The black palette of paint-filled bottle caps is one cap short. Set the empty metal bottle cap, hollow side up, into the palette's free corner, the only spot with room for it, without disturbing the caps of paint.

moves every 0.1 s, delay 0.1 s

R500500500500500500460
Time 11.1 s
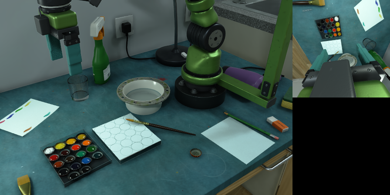C532 R451575405500600500438500578094e518504443

R505501499500498500460
R512504497500494500460
R522507495500489500500
R533511493500484500460
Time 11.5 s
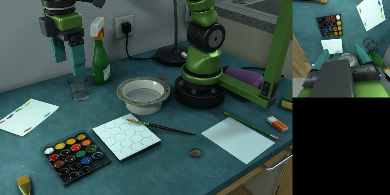C532 R455576404500600500433500574076e520503443

R541515491500480500469
R546518490500477500500
R548520490500476500500
R548522490500476499500
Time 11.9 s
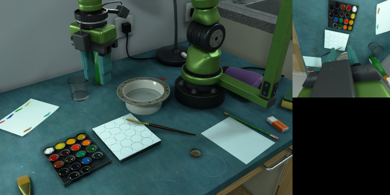C532 R473583400500600500414500550038e529500447

R547523490500476499500
R547524490500476500500
R546525490500476500500
R546526490500476500500
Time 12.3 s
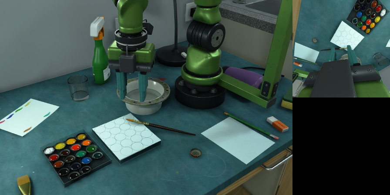C532 R494593396500600500401500516038e535499449

R545528490500475500500
R544529490500475499500
R542531491500476499500
R541533491500476500500
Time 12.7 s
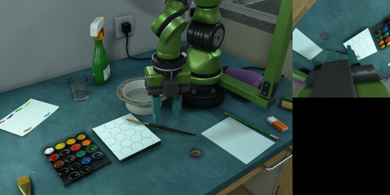C532 R513606391500600500402500478038e537499447

R537534492500477500500
R530533494500480499500
R522528495500484499500
R513521497500488500500
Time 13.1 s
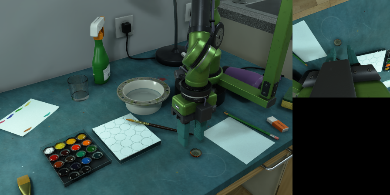C532 R529622388500600501416500446038e531502435

R507513498499493500500
R503507499499497500500
R501503500500498500500
R500501500
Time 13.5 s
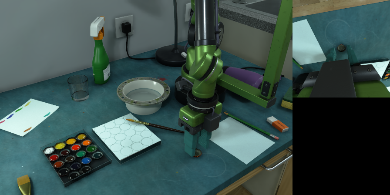C532 R531626387500600500420500440038e530504431

hold
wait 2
R500501500
R499503500
R499505501
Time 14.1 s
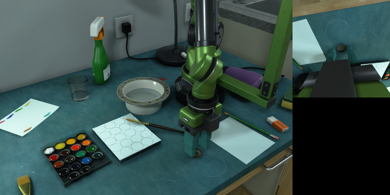C532 R531626387500600500420500440038e530504430

R500505501
R500505500
R500505500
R500505500
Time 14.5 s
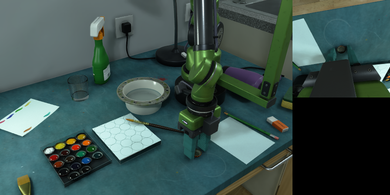C532 R530628387500600500420500440038e529505429

R500505500
R500505500
R500500500
hold
hold
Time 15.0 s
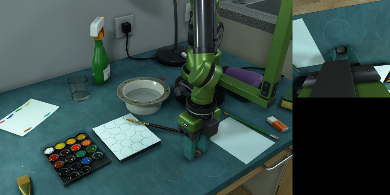C532 R531630387500600500420500440038e529506428

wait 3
R500500500500500500497
R499498501
R498497502
R499498502
R500499501500500500497
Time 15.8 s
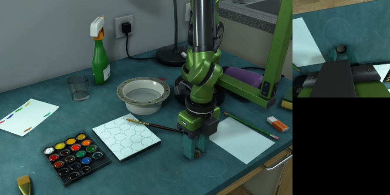C532 R530629388500600500420500440035e529505428

hold
R499500500500500500497
hold
R500500500500500500497
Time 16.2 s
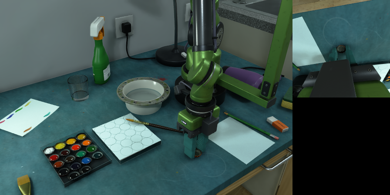C532 R530629388500600500420500440029e529505429

hold
hold
R497493499
R492487498
R481484497
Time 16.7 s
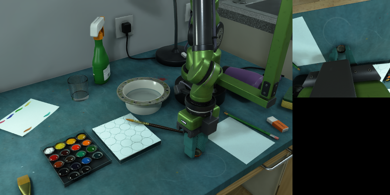C532 R530628388500600500420500440027e529505430

R470484495
R461486493
R456490493
R453493493
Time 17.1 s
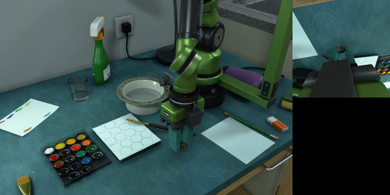C532 R518621386500600500420500440027e527503434

R452495492
R452497492
R452498492
R452500492
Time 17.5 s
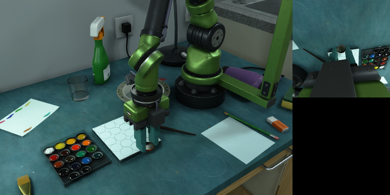C532 R494618382500600500420500440027e516507433

R453502492
R457504493
R463505494
R472506495
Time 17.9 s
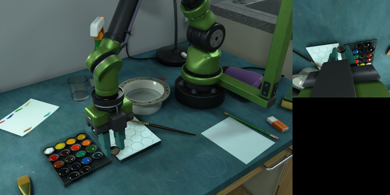C532 R477619379500600500420501440027e508512430

R482506496
R491505498
R496504500
R499503500
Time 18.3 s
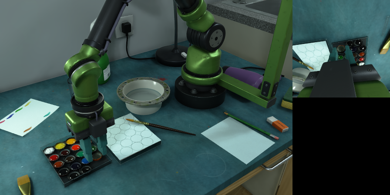C532 R468622378500600500420500440027e503516428

hold
hold
hold
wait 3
R500502500
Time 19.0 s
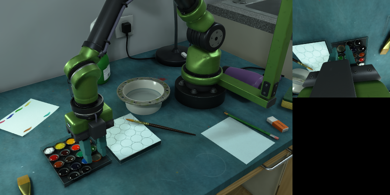C532 R468622378500600500420500440027e503517428

R500503500
R501505500
R501507500
R500508501
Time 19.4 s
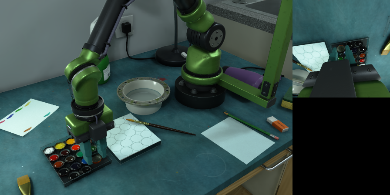C532 R468624378500600500420500440027e502517428

R500507501
R500505500
R500504500
hold
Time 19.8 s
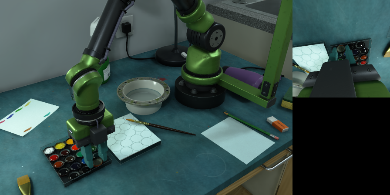C532 R468627378500600500420500440027e501518427

R500501500
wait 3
R500500500500500500504
hold
hold
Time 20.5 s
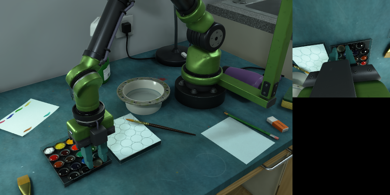C532 R468627378500600500420500440027e501519427

hold
R500499500
R500496500
R500493500
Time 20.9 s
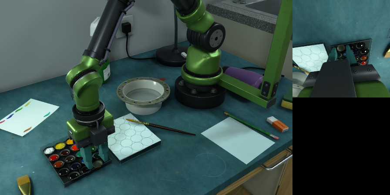C532 R468627378500600500420500440031e501519427

R500491500
R500493500
hold
hold
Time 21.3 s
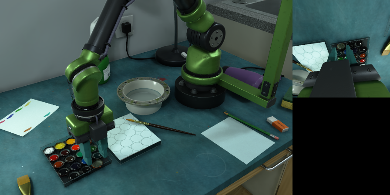C532 R468624378500600500420500440031e502517428

R500500500
hold
R500495500500500500540
R500485500500500500540
R500474500500500500540
R500466500500500500540
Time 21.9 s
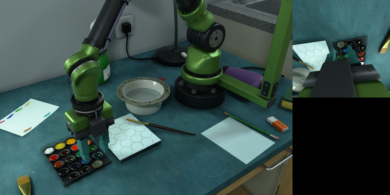C532 R468619378500600500420500440048e503516429

R500464500500500500539
R500467500
R500476500
R500486500
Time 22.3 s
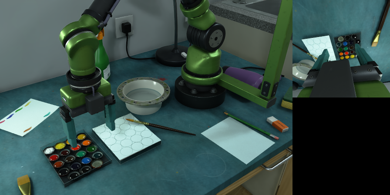C532 R468604378500600500420500440094e509510433

R500493499
hold
R500500500
hold
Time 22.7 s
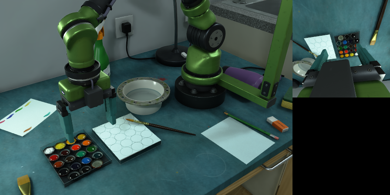C532 R468602378500600500420500440094e510510434

hold
hold
hold
hold
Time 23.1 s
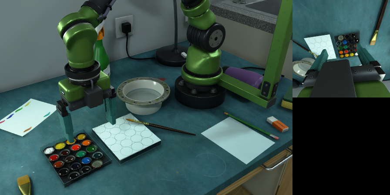C532 R468602378500600500420500440094e510510434

hold
hold
hold
hold
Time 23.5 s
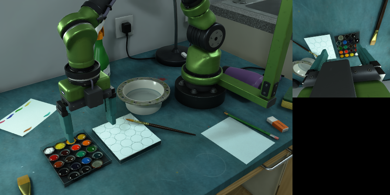C532 R468602378500600500420500440094e510510434

done
